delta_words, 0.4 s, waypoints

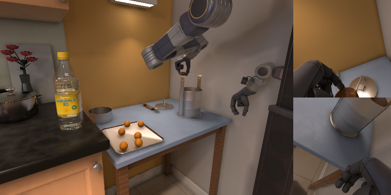R 478 296 799, 8 99 -15, -41 17 89, 25, tips 15 26 124, 23 67 125, 6 67 125, -10 40 66, -21 39 59. L 232 122 1072, 8 96 27, 68 15 -72, 25, tips 15 -18 124, 15 -72 125, 6 -44 67, -10 -42 60, -21 -40 54. Base. Camera 403, 0 26 97, 100 0 0

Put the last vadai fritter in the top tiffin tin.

R right 0 close 1t500500500i500501501m500500500r500500499l500500500 L right 77 down 52 away 2 tipnear 3 cw 10 tipright 2 close 16t500495499i500504499m500501501r500501500l500500500 B500500500
